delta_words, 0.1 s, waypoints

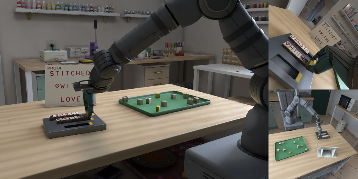R -144 262 810, -8 99 11, -43 -13 89, 7, tips 13 25 104, 13 52 105, 6 37 53. Base. Camera 307, 0 22 97, 100 -1 0

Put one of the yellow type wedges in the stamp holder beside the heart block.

R left 1 down 3 away 1 close 7t501514496i502487496m500500500 B500500500
